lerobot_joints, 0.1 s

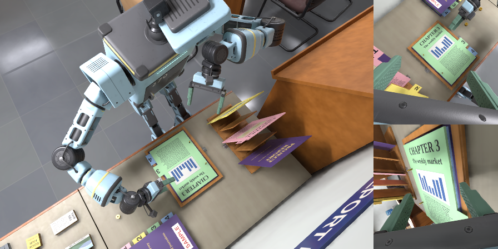R joints 40 67 -36 94 -57 61 4, 439 -322 71, 14 81 -57, -8 -57 -82, 77. L joints 121 23 -72 123 -94 77 36, 376 -43 379, 30 -51 -81, -91 -41 -8, 110. Torso joints 459. Base. Camera 672 -401 1195, -32 28 -90, 69 72 -2
{"right_j1.pos": 39.6, "right_j2.pos": 66.9, "right_j3.pos": -35.8, "right_j4.pos": 93.7, "right_j5.pos": -56.6, "right_j6.pos": 61.1, "right_j7.pos": 4.2, "right_grip.pos": 70, "left_j1.pos": 121.2, "left_j2.pos": 23.4, "left_j3.pos": -71.8, "left_j4.pos": 122.6, "left_j5.pos": -93.5, "left_j6.pos": 76.6, "left_j7.pos": 36.4, "left_grip.pos": 100, "t1.pos": 458.8, "forward.pos": 0.0, "left.pos": 0.0, "turn_left.pos": 0.0}

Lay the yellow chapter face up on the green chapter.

{"right_j1.pos": 38.9, "right_j2.pos": 71.1, "right_j3.pos": -33.4, "right_j4.pos": 95.5, "right_j5.pos": -53.2, "right_j6.pos": 62.4, "right_j7.pos": 4.0, "right_grip.pos": 59, "left_j1.pos": 121.2, "left_j2.pos": 23.5, "left_j3.pos": -71.7, "left_j4.pos": 122.7, "left_j5.pos": -93.5, "left_j6.pos": 76.6, "left_j7.pos": 36.4, "left_grip.pos": 100, "t1.pos": 458.9, "forward.pos": 0.0, "left.pos": -0.1, "turn_left.pos": 0.0}
